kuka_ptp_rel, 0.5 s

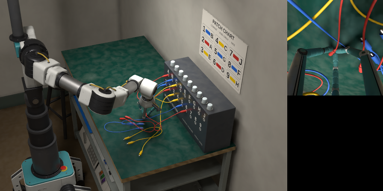R joints 83 59 -103 107 93 -51 -134, 566 -212 12, 9 40 -91, -100 6 -7, 6, tips 0 -13 199, 4 5 198, -7 6 198. Torso joints 364. Base. Camera -80 -1931 1489, 28 76 -59, 94 -35 0

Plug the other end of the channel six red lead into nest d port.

PTP_REL {A1 1.33, A2 1.00, A3 0.43, A4 1.55, A5 0.19, A6 -1.08, A7 1.74}
GRIP(0.0)
SET_index({index_x 0.9, index_y -1.0, index_z -1.0})
